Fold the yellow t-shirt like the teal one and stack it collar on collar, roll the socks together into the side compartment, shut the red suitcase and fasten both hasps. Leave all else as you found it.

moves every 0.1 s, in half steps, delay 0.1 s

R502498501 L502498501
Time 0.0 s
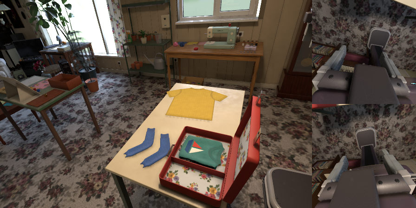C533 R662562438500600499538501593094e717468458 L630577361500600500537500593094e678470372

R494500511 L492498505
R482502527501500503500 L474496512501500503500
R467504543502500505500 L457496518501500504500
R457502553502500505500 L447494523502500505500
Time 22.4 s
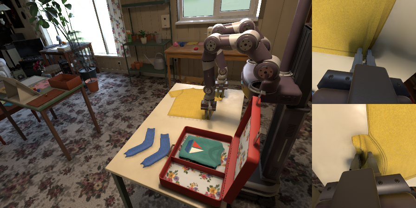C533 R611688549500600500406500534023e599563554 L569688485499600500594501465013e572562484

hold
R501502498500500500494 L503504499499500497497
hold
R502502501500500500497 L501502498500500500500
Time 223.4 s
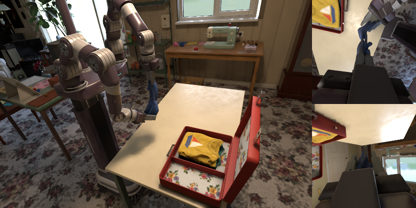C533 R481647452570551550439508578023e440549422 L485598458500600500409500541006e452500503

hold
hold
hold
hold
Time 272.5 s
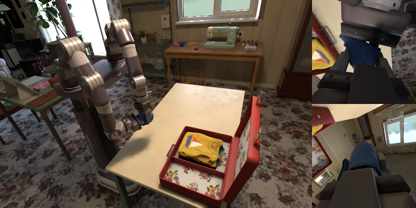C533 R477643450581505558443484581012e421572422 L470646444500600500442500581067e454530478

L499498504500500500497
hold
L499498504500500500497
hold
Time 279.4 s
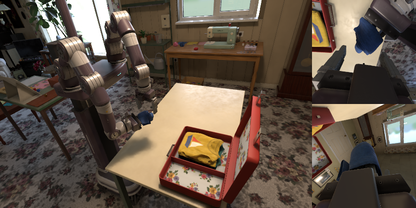C533 R477643450581505558443484581012e421572422 L475632446498600505412496548094e455522483

L497498501502468501500
L499498502504468501500
L499498502504468499500
L499500502504468499500
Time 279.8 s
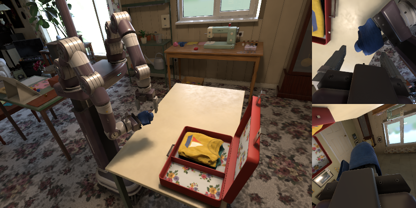C533 R477643450581505558443484581012e421572422 L475632446496600507403495525094e455523482

L497500501504468501500
L497498501502468501500
L497498501503468499500
L499498502504466499500
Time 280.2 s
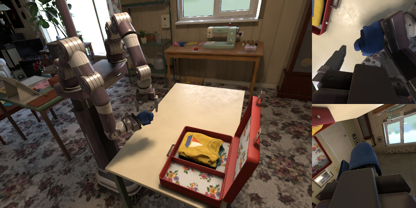C533 R477643450581505558443484581012e421572422 L475632446495600508400494502094e456524482

L499498502504466501500
L499500502504468501500
L497500501504468501500
L497498501503468499500
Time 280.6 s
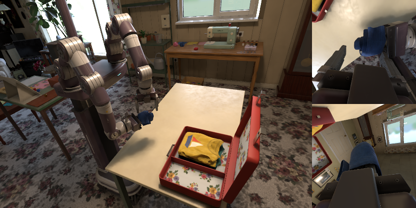C533 R477643450581505558443484581012e421572422 L475633446491599509403494478094e457525481

L497498501503468499500
L497498501504468501500
L499498502504468501500
L499498502504466499500
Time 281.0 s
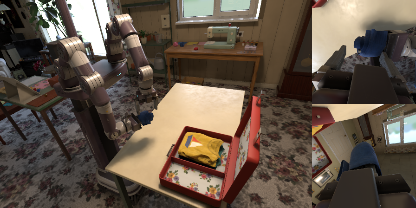C533 R477643450581505558443484581012e421572422 L475632445489599510409494458094e457525481

L499500502504468499500
L497500501502482501500
L499498504
hold
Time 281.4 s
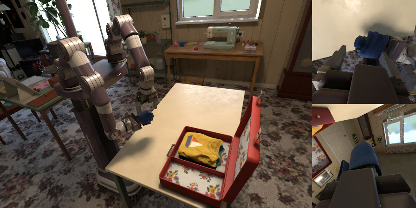C533 R477643450581505558443484581012e421572422 L475632445488599510418495442094e458526481

hold
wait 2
L492502505500498500500
L484506509
L481510510
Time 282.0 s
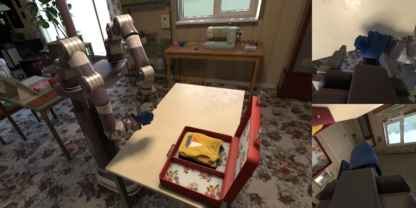C533 R477643450581505558443484581012e421572422 L474633446487599510419495442094e457526481

L484512509
L488512509
L494510506
L497506503
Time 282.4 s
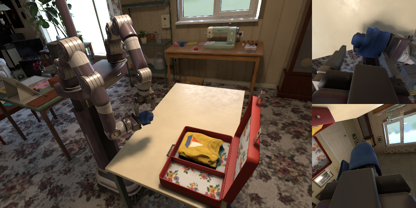C533 R477643450581505558443484581012e421572422 L471635447487599510419495442094e456526481

hold
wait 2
L499498504
L499500504
L499502504
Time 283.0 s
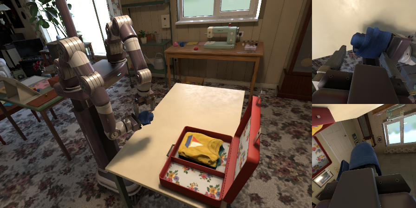C533 R477643450581505558443484581012e421572422 L471636447487599510419495442094e456527480

L499504504
hold
L499502504
L499502504
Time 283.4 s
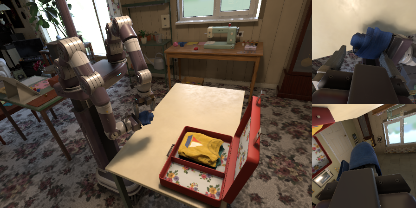C533 R477643450581505558443484581012e421572422 L471637447487599510419495442094e457527480

L499504504
L499498502
hold
hold
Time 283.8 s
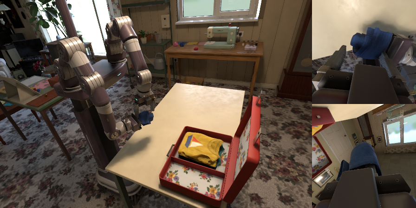C533 R477643450581504558443484581012e421572422 L471638447487599510419495442094e457527480

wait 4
L501498504
L504498506
L505498508
L507498509
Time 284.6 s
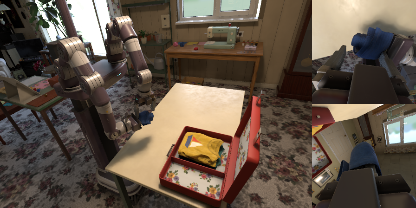C533 R477643450581505558443484581012e421572422 L471637448487599510419495442094e457527480

L508498507
L508500507
L509500505
L509500505
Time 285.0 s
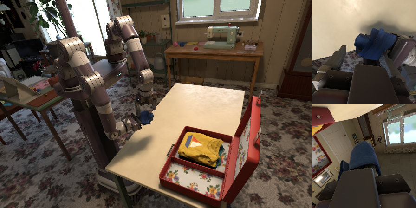C533 R477643450581505558443484581012e421572422 L473638449487599510419495442094e458527481

L509500503
L511500504
L508500503
hold
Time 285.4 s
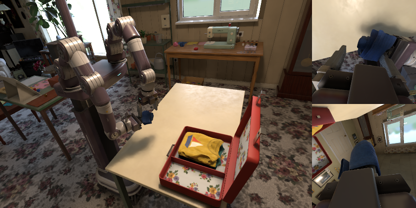C533 R477643450581505558443484581012e421572422 L475638449487599510419495442094e460528481

L499498502
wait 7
L494498500
L491498497
L489498496
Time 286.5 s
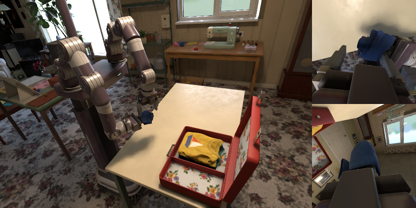C533 R477643450581505558443484581012e421572422 L475638449487599510419495442094e459528481

L489498494
L492498493500498500500
L495498492
L495498492500500500500
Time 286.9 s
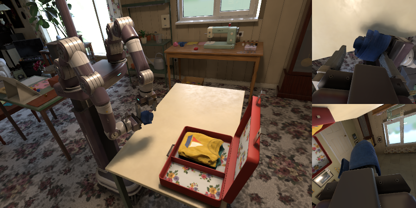C533 R477643450581505558443484581012e421572422 L473638447487599510419496441094e458528480

L498500493
L501500492
L505500493
L507500492
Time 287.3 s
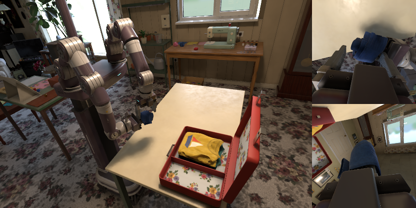C533 R477643450581505558443484581012e421572422 L473638444487599510419496442094e458530479

L508500495
L506500500
L506500506
L507500509
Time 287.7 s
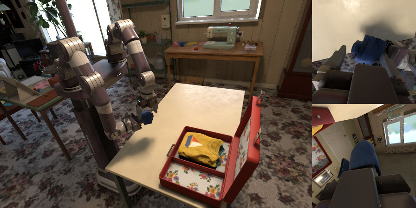C533 R477643450581505558443484581012e421572422 L475638444487599510419496442094e459531479

L509498510
L509498510
L509498510
L509500510
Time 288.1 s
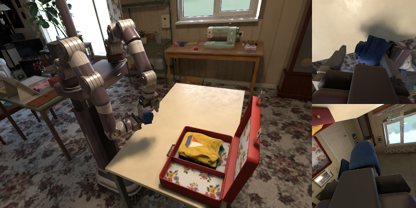C533 R477643450581505558443484581012e421572422 L477638445487599510419495442094e460531480

L509500510
L507498509
L507498509
L507498509
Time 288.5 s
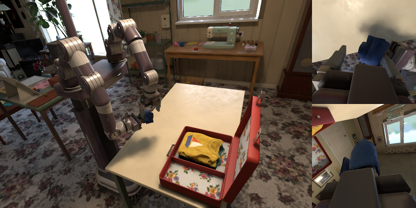C533 R477643450581505558443484581012e421572422 L479638447487599510419495442094e461531480

L505500508
L502498505
hold
hold
hold
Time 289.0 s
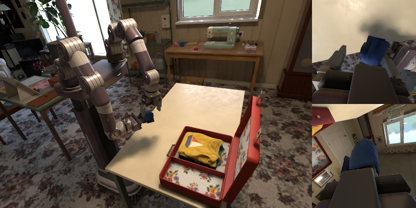C533 R477643450581505558443484581012e421572422 L480638447487599510419495442094e462531481

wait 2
L495498502
L489498500
L487498500
L488496504
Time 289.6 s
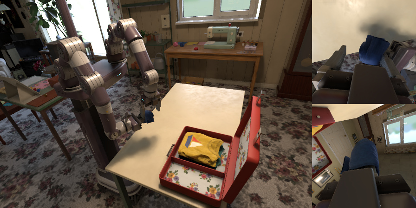C533 R477643450581505558443484581012e421572422 L478638447487599510419496442094e461530481

L488496509
L490496511
L493496512
L498498512
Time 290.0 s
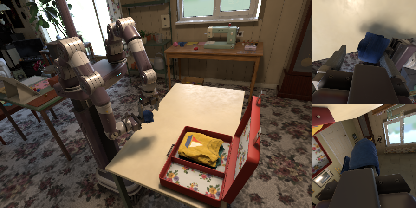C533 R477643450581505558443484581012e421572422 L476638448487599510419496442094e460529481

L503500510
L507500509
L510500508
L510498508
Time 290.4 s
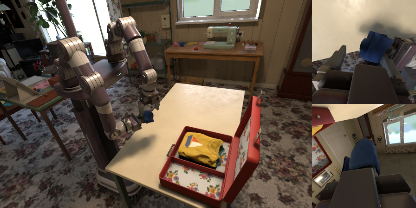C533 R477643450581505558443484581012e421572422 L478638450487599510419495442094e461529482

L508498507
L506498506
L508500507
L509500505
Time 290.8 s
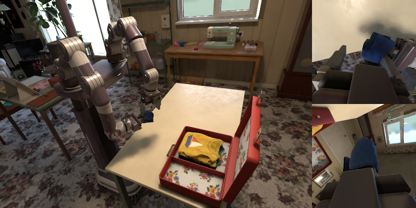C533 R477643450581505558443484581012e421572422 L479638451487599510419495442094e462529482

L506500506
L504498506
hold
hold
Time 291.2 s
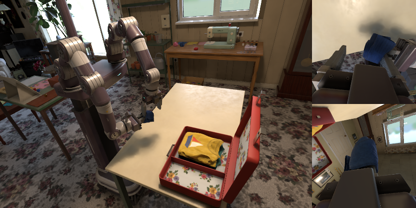C533 R477643450581505558443484581012e421572422 L480638451487599510419495442094e463529483

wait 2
L496498501500502500500
L494494498
L495488496
L495480496
